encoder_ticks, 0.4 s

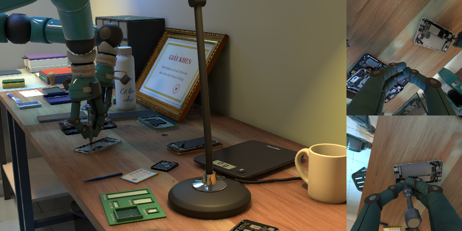R joints 132 51 -114 103 105 -58 46, 495 -97 53, 1 0 -100, 91 42 1, 3, tips 0 -9 145, 12 9 146, -12 13 145. L joints 107 35 -73 60 -77 93 -91, 562 49 56, -29 -12 -95, -70 -65 29, 0, tips 0 6 145, 12 -4 146, -12 -3 146. Torso joints 382. Base. Camera 172 -1256 391, 43 87 -25, 90 -45 -2
3546,2628,753,3222,3240,1385,2572,3,0,-9,145,12,9,146,-12,13,145,3260,2445,1217,2725,1168,3103,1018,0,0,6,145,12,-4,146,-12,-3,146,382,0,0,2048

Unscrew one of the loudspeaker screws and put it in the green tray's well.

3521,2642,786,3226,3218,1361,2066,0,0,11,134,12,-1,142,-12,-9,135,3261,2446,1218,2726,1168,3103,1019,0,0,4,144,12,-2,145,-12,-2,146,382,0,0,2048
